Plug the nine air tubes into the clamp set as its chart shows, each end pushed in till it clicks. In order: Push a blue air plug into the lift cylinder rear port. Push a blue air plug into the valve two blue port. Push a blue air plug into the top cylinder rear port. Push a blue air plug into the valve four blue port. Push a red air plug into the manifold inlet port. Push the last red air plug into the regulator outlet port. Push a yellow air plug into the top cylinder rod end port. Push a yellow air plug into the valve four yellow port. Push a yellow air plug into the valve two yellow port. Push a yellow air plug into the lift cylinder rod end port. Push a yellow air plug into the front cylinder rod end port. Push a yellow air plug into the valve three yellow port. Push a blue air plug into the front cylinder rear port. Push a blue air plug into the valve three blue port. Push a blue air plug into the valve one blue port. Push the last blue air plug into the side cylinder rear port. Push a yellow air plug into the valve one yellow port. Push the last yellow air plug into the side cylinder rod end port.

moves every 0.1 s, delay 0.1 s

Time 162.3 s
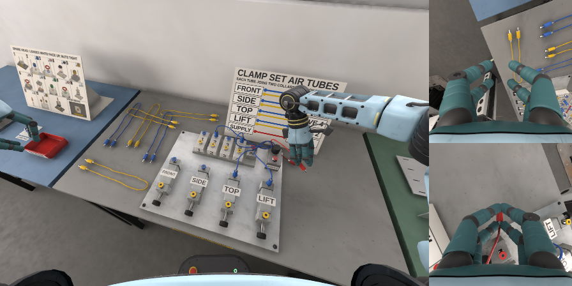C552 R577623328527584453436479426000t519495631i519506632m481506633r481490633e600552291 L362598330512599492557500582025t519520631i519480631m481480631r481520631e375552260 E499552

R482466508519510514500
R480473509520511515500
R477478511521512515500
R474482512521512515500
R472486513522512514500
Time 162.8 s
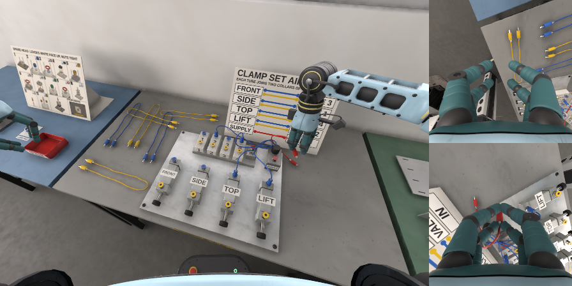C552 R567611333504598478428487431000t519495631i519506632m481506633r481490633e609548282 L362598330512599492557500582025t519520631i519480631m481480631r481520631e375552260 E499552

R470490514522512513500
R470494514522512513500
R470497514523512513500
R472501514523513512500
R473504513523513512500
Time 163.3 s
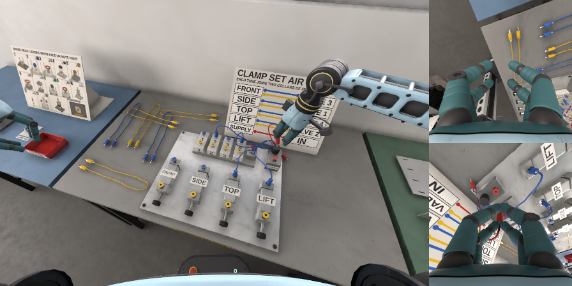C552 R556609339488599507420494440000t519495631i519506632m481506633r481490633e613548278 L362598330512599492557500582025t519520631i519480631m481480631r481520631e375552260 E499552

R475506512523513511500
R477509510523513511500
R479511508522512510500
R482514506520511509500e502508497
R486520504515508507500
